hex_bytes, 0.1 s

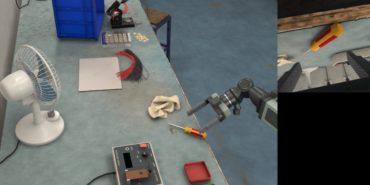R 252 1027 1100, -82 50 -27, 31 0 -95, 102. Camera 1854, 1 62 78, 100 -1 0

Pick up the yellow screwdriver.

7FA80A80B80080080012A
